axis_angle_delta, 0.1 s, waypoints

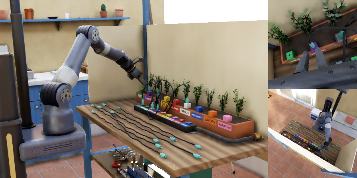R 681 305 154, 66 0 -75, -7 -100 -6, 20. Base. Camera -290 -1505 505, 44 88 -19, 89 -45 -4

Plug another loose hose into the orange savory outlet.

position: -0.9 0.0 1.2; rotation: 0.60 0.53 -0.60 5.4; gripper: 2.0
base: 0.0 0.0 0.0
